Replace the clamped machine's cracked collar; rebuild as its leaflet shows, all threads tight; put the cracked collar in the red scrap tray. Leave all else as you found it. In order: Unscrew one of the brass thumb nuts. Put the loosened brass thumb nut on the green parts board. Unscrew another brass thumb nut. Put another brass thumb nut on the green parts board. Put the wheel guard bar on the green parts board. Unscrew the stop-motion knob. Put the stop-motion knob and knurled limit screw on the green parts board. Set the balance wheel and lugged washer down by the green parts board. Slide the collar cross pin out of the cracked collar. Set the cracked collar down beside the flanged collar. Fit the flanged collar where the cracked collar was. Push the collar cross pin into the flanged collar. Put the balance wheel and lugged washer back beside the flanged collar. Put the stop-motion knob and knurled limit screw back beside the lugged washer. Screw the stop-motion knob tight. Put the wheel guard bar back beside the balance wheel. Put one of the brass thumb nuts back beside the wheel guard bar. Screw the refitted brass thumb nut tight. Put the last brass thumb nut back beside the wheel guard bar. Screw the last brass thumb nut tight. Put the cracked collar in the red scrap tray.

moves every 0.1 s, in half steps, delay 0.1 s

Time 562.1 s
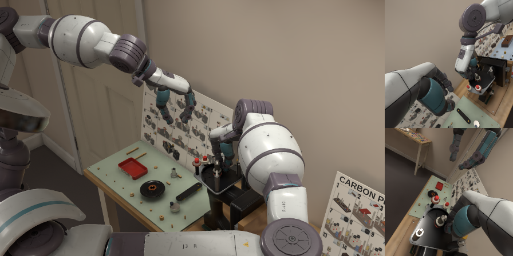C534 R515727540502600495450505586000t521549653i525569655m509554585e538683410 L479695559502600500405502470022t521463653i533421655m509421655e350640604

R511500495500530500500
R509498491500536500500
R508498489499538498500
R507500492501536497500
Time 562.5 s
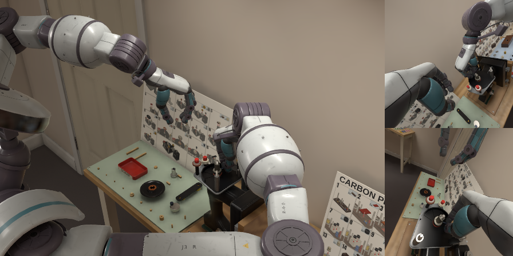C534 R517727539501600495470505595000t521549653i525569655m509554585e538680407 L479695559502600500405502470022t521463653i533421655m509421655e350641604

R509500491502532499500
R510500493500526500500i501496499
R507500497500516500500t501504499m500501499
Rt501503499i501497499
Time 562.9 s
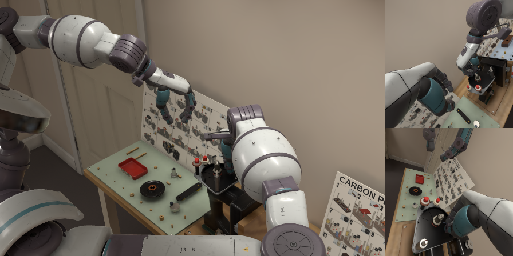C534 R518727537500600495491505599000t521549653i525569655m509554585e537679403 L479695559502600500405502470022t521463653i533421655m509421655e350641604

hold
R500500500500500500500m500500501
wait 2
R500496500
R500492500
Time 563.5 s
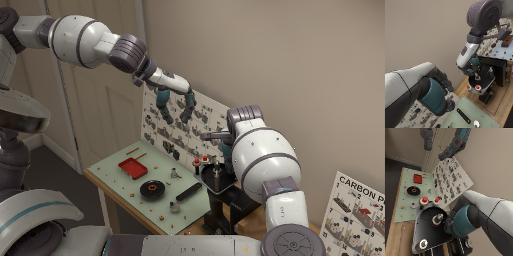C534 R519727537500600495492505600000t522549653i525569654m509555585e537679402 L479695559502600500405502470022t521463653i533421655m509421655e350641604

R500486500e499486503
R500478500
R500464500
R500452500
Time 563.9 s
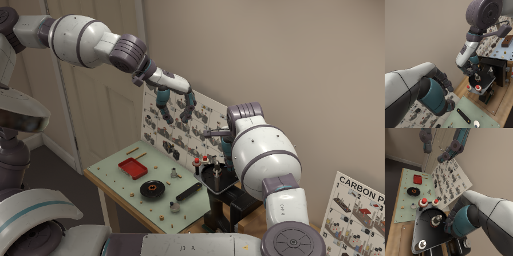C534 R519724537500600495492505600000t522549653i525569654m509555585e537677402 L479695559502600500405502470022t521463653i533421655m509421655e350640604

R504428498
R507412492500498500500e497462499 L504500498
R525424468500488500500 L516506488500506500500
R544448442500474500500 L535514475500512500500
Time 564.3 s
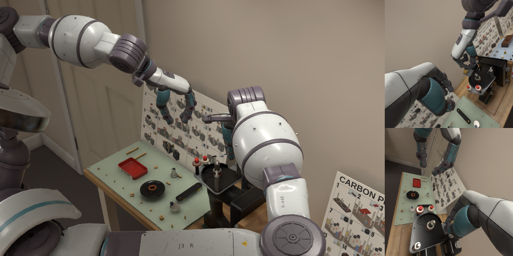C534 R519711537500600495492505600000t522549653i525569654m509555585e537672402 L479695559502600500405502470022t521463653i533421655m509421655e350640604

R559476424498468501500 L555524461500518500500
R566490419498466501500e492512444 L568528453500522500500e572504493
R561496423498468501500e492510451 L570532452500524500500e575506491
R552494432500470500500t501504499i500496499m500500499e492510460 L565528454500522500500e573508490
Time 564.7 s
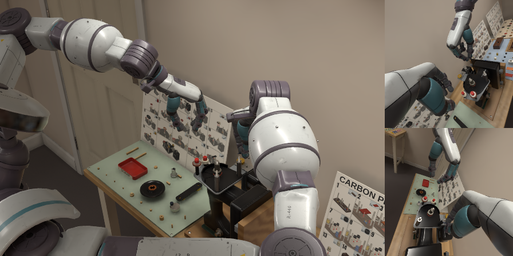C534 R529703523502600495472505596000t522549653i525569654m509555585e536672392 L489699552501600500402501481022t521463653i533421655m509421655e361641604

R542494443500474500500t501505499e495508469 L558524460499520498500e566512491
R535496453498478501500i500495499m500500498 L551520463499518498500
R529500462498484501500m500500497 L543520469499516498500
R522500472498488501500 L536516474499514498500
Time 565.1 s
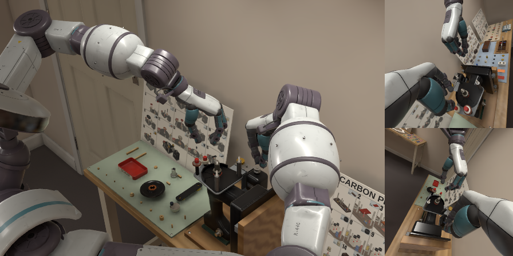C534 R539702511502600496455504589000t522549653i525569655m509555584e534674385 L501705544501600500400501496022t521463653i533421655m509421655e375643601

R513500485 L529514482499510498500
Rt500503499i500497499m500500501 L522508485499506498500
R500500500m500500502 L511504490499504498500
Rm500500503
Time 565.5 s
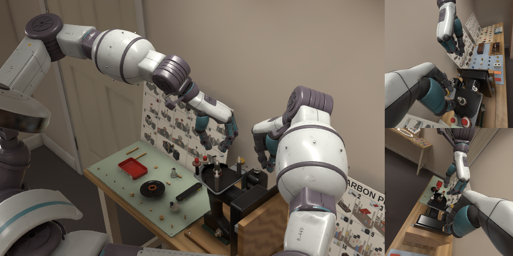C534 R542702507502600496450505586000t522549653i525568655m509555582e534675384 L508707539501600500400501504022t521463653i533421655m509421655e382646600

hold
hold
hold
L497516495e498498501
L495532489500500496500
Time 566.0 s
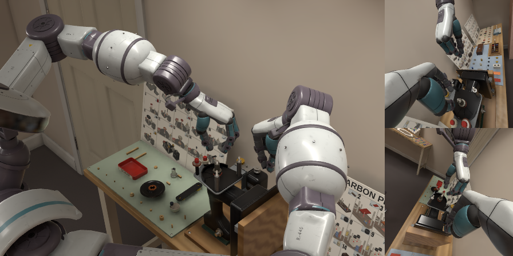C534 R542702507502600496450505586000t521548653i525568655m509555585e534675384 L508707539502600500400502505022t521463653i533421655m509421655e383646600

L494544487
L494548487500500496500
L497544493
L498540496
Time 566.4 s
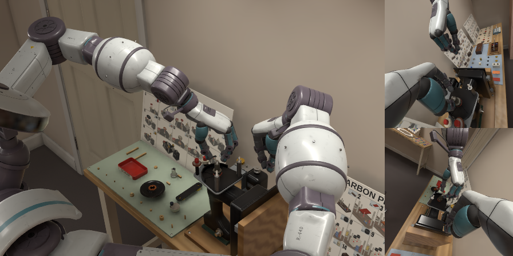C534 R542702507502600496450505586000t521548653i525568655m509555585e534675384 L507715537504600500400504505022t521463653i533421655m509421655e383649601

L500530500e504508500
L500522500e501506502
L500510500
hold
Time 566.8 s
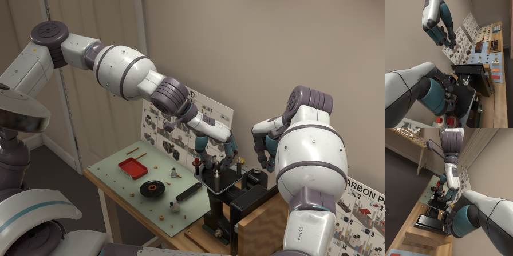C534 R542702507502600496450505586000t521548653i525568655m509555585e534675384 L507722536505600500400505505022t521463653i533421655m509421655e384652602

hold
Lt500498500i500502500m500502500
Lt500495500i500506500m500505500
Lm500505500
Lt500496500i500506500m500506500
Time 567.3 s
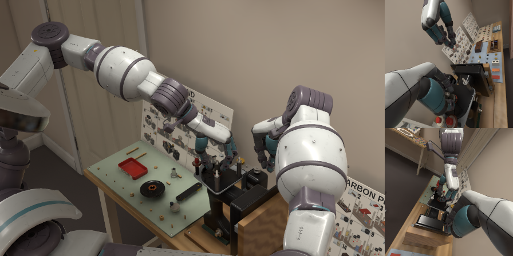C534 R542702507502600496450505586000t521548653i525568655m509555585e534675384 L507722536505600500400505505018t521461653i533423655m509423655e384653602

Lt500496500i500506500m500505500
Lt500496500i500506500m500506500
Lt500501500i500501499m500506500
L500500500t500499500i500504499m500501500
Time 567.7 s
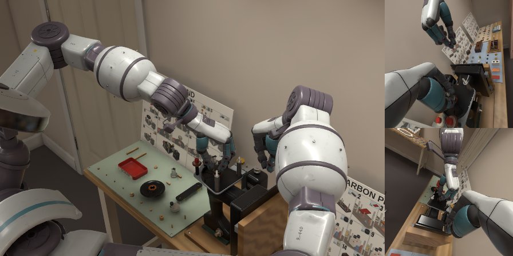C534 R542702507502600496450505586000t521548653i525568655m509555585e534675384 L507722536505600500400505505008t521457653i534429656m509429655e384653602

Lt500493498i499506498m500502498
Lt501488497i498508498m500503497
hold
Lm500504498
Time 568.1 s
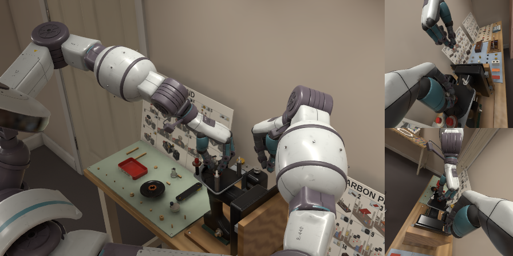C534 R542702507502600496450505586000t521548653i525568655m509555585e534675384 L507722536505600500400505505005t521456653i534430655m509431654e384653602

hold
hold
L500490500
L500478500
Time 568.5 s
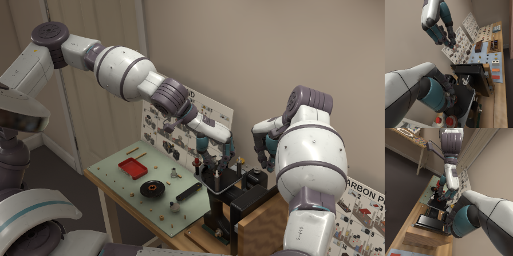C534 R542702507502600496450505586000t521548653i525568655m509555585e534675384 L507722536505600500400505505005t521456653i534430655m509431654e384653602

L500466500
L500458500
L500450500e493472494
L498446501t502488496i499508497e489466494
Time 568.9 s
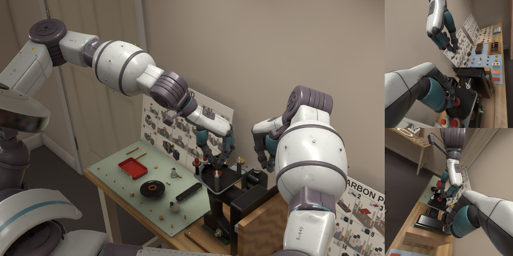C534 R542702507502600496450505586000t521548653i525568655m509555585e534675384 L507715536505600500400505505005t521456653i534430655m509431654e383650601

L494444507t502487496i498509497m499505498
L488446517t502486496i498510497
L468462544
L449480570e420504522
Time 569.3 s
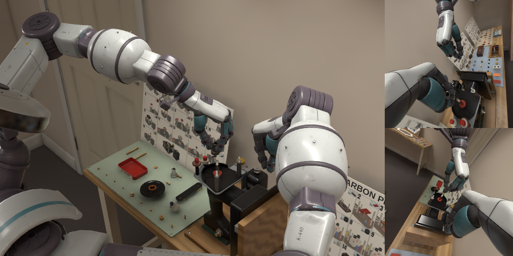C534 R542702507502600496450505586000t521548653i525568655m509555585e534675384 L506704538505600500400505505004t521455653i534430656m509432654e380645601

L435492588e402514526
L430494592e400518522
L430494592e399526521
L433496593e401526515
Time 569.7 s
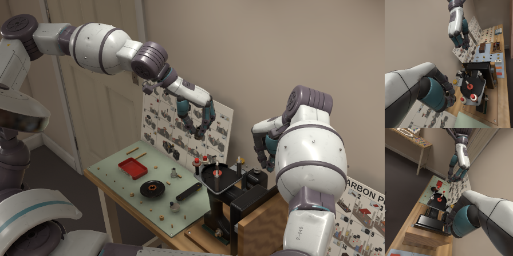C534 R542702507502600496450505586000t521548653i525568655m509555585e534675384 L492702556505600500400505505003t521455653i534431656m509432654e362647605

L433502593e406530511
L432510591e409534507
L435524588e416534504
L440542583500500500500e421538501
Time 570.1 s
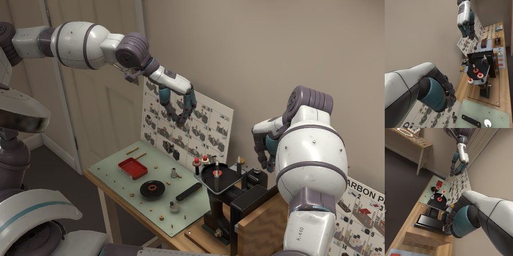C534 R542702507502600496450505586000t521548653i525568655m509555585e534675384 L478703575505600500400505505003t521455653i534431656m509432654e342654608

L446564574e434542500
L454582563e443548500
L465594552e458544500
L472602544e467540500
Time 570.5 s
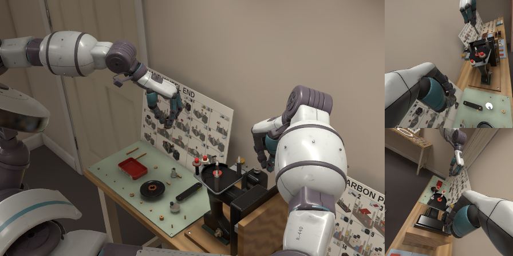C534 R542702507502600496450505586000t521548653i525568655m509555585e534675384 L467717589506600500400506505003t521455653i534431656m509432654e327662608

L476604538e477538502
L475606536e479538499
L474608534e478540499
L475604536e484538499
